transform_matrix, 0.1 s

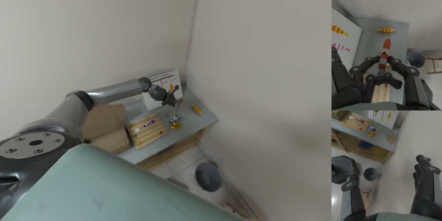R 414 -467 548, 49 58 -65, 87 -35 35, 126, tips 0 -75 145, 23 74 147, 0 74 147, -23 74 147. L 638 161 313, 57 -33 -76, -56 -83 -6, 12, tips 0 9 144, 23 -104 128, 0 -20 145, -23 22 98. Base. Head 23 52. Camera 124 27 888, 57 24 -78, 39 -92 0
right matrix: 0.029 0.868 0.495 0.414 0.738 -0.353 0.576 -0.467 0.675 0.348 -0.651 0.548; gripper: 0.126; thumb: 0.000 -0.075 0.145; index: 0.023 0.074 0.147; middle: 0.000 0.074 0.147; ring: -0.023 0.074 0.147
left matrix: 0.609 -0.555 0.567 0.638 -0.451 -0.830 -0.329 0.161 0.653 -0.055 -0.756 0.313; gripper: 0.012; thumb: 0.000 0.009 0.144; index: 0.023 -0.104 0.128; middle: 0.000 -0.020 0.145; ring: -0.023 0.022 0.098
base: 0.000 0.000 0.000
head: 0.399 0.901

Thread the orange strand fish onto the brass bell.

right matrix: 0.028 0.868 0.496 0.414 0.739 -0.352 0.575 -0.467 0.674 0.350 -0.651 0.549
left matrix: 0.613 -0.548 0.569 0.637 -0.446 -0.835 -0.323 0.159 0.652 -0.055 -0.756 0.306; gripper: 0.000; thumb: 0.000 0.002 0.141; middle: 0.000 -0.012 0.142; ring: -0.023 0.022 0.097
